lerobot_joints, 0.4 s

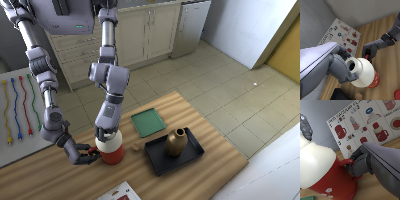R joints 48 -18 35 51 -36 5, 713 114 88, 3 91 -42, 100 -4 0, 0, tips 16 42 122, 21 53 126, 5 47 125, -12 41 60, -27 38 54. L joints 50 -5 77 12 -94 -22, 682 175 222, 0 -1 -100, -87 50 0, 49, tips 18 -15 124, 23 -79 125, 5 -78 125, -12 -42 56, -28 -39 51. Torso joints 381. Base. Camera 1031 241 776, -65 18 -74, 19 98 7
{"right_j1.pos": 48.4, "right_j2.pos": -17.8, "right_j3.pos": 35.1, "right_j4.pos": 50.7, "right_j5.pos": -36.0, "right_j6.pos": 4.6, "right_grip.pos": 0, "right_thumb_x.pos": 16.0, "right_thumb_y.pos": 42.1, "right_thumb_z.pos": 122.5, "right_index_x.pos": 20.9, "right_index_y.pos": 52.8, "right_index_z.pos": 125.8, "right_middle_x.pos": 5.0, "right_middle_y.pos": 46.7, "right_middle_z.pos": 125.2, "right_ring_x.pos": -11.5, "right_ring_y.pos": 41.3, "right_ring_z.pos": 60.4, "right_little_x.pos": -27.3, "right_little_y.pos": 38.4, "right_little_z.pos": 54.3, "left_j1.pos": 50.2, "left_j2.pos": -5.4, "left_j3.pos": 77.3, "left_j4.pos": 12.5, "left_j5.pos": -93.7, "left_j6.pos": -22.0, "left_grip.pos": 51, "left_thumb_x.pos": 17.7, "left_thumb_y.pos": -14.8, "left_thumb_z.pos": 124.4, "left_index_x.pos": 23.3, "left_index_y.pos": -78.6, "left_index_z.pos": 125.5, "left_middle_x.pos": 5.0, "left_middle_y.pos": -78.0, "left_middle_z.pos": 125.3, "left_ring_x.pos": -11.7, "left_ring_y.pos": -41.9, "left_ring_z.pos": 56.2, "left_little_x.pos": -27.6, "left_little_y.pos": -39.3, "left_little_z.pos": 51.4, "t1.pos": 380.5, "forward.pos": 0.0, "left.pos": 0.0, "turn_left.pos": 0.0}

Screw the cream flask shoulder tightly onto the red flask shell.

{"right_j1.pos": 48.5, "right_j2.pos": -17.9, "right_j3.pos": 35.1, "right_j4.pos": 50.8, "right_j5.pos": -36.0, "right_j6.pos": 4.6, "right_grip.pos": 0, "right_thumb_x.pos": 19.0, "right_thumb_y.pos": 67.9, "right_thumb_z.pos": 110.5, "right_index_x.pos": 19.9, "right_index_y.pos": 37.4, "right_index_z.pos": 119.9, "right_middle_x.pos": 5.0, "right_middle_y.pos": 33.3, "right_middle_z.pos": 117.3, "right_ring_x.pos": -11.5, "right_ring_y.pos": 41.3, "right_ring_z.pos": 58.4, "right_little_x.pos": -27.3, "right_little_y.pos": 39.4, "right_little_z.pos": 53.5, "left_j1.pos": 51.4, "left_j2.pos": -3.7, "left_j3.pos": 75.4, "left_j4.pos": 18.5, "left_j5.pos": -95.1, "left_j6.pos": -28.5, "left_grip.pos": 35, "left_thumb_x.pos": 17.5, "left_thumb_y.pos": -58.6, "left_thumb_z.pos": 109.4, "left_index_x.pos": 21.3, "left_index_y.pos": -54.4, "left_index_z.pos": 119.5, "left_middle_x.pos": 5.0, "left_middle_y.pos": -54.6, "left_middle_z.pos": 117.4, "left_ring_x.pos": -11.7, "left_ring_y.pos": -42.9, "left_ring_z.pos": 55.2, "left_little_x.pos": -27.6, "left_little_y.pos": -40.3, "left_little_z.pos": 50.4, "t1.pos": 380.3, "forward.pos": 0.0, "left.pos": 0.0, "turn_left.pos": 0.0}
